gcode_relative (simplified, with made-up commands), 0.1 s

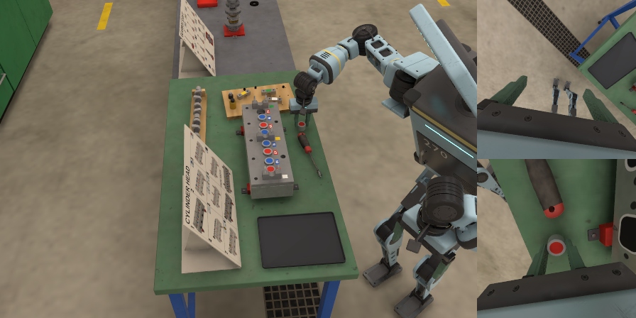R 244 -564 29, 0 0 -100, 88 -48 0, 34. L 550 212 338, 0 0 -100, 0 -100 0, 110. Base. Camera 1160 445 1229, -35 -59 -72, -84 54 -4

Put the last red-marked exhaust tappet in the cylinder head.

T1 G91 G1 X0.0 Y0.0 Z0.0 A0.0 B0.0 C0.0 S0.0
